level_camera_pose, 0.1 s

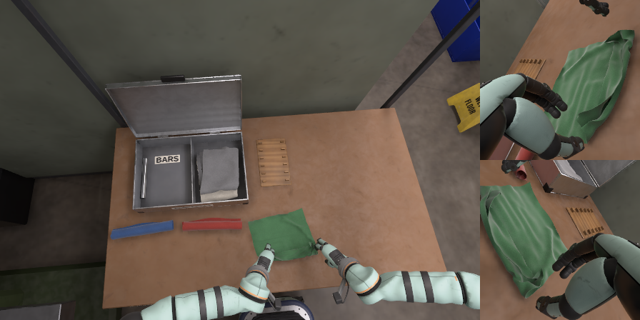R 276 955 21, 0 100 0, -49 0 87, 35, tips 13 15 104, 18 63 105, 3 63 105. L 86 955 3, 1 100 0, -40 0 -92, 36, tips 12 -15 104, 18 -64 105, 4 -64 106. Base. Camera 1891, 0 94 35, 100 0 0
R569739255500600500451500587035t500500500i500500500m500500500 L521739251501600500460500408036t500500500i500500500m500500500 B500500500

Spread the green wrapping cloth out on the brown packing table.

R567740261500600500452500588036 L520740256501600500463500407036
